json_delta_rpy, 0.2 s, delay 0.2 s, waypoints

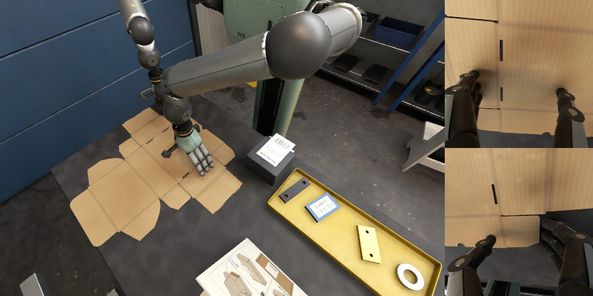R 429 -180 29, 0 14 -99, 0 -99 -14, 79, tips 0 -49 145, 23 47 147, 0 47 147, -23 47 147. L 522 50 19, 1 0 -100, 0 -100 0, 126, tips 0 76 145, 23 -74 147, 0 -74 147, -23 -74 147. Base. Camera 707 421 632, -38 -42 -82, -69 72 -5

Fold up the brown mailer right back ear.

{"right": {"position": {"x": 0.0, "y": -0.1, "z": -6.6}, "rotation": {"roll": 0.1, "pitch": -0.1, "yaw": 0.0}, "grip": 0.62, "thumb": {"thumb_x": 0.0, "thumb_y": -0.2, "thumb_z": 0.4}, "index": {"index_x": 0.0, "index_y": 0.0, "index_z": 0.1}, "middle": {"middle_x": 0.0, "middle_y": -0.1, "middle_z": 0.1}, "ring": {"ring_x": 0.0, "ring_y": -0.1, "ring_z": 0.1}}, "left": {"position": {"x": -0.3, "y": 0.2, "z": -5.8}, "rotation": {"roll": -0.2, "pitch": 0.4, "yaw": 0.1}}, "base": {"forward": -0.3, "left": -0.4, "turn_left": 0.0}}
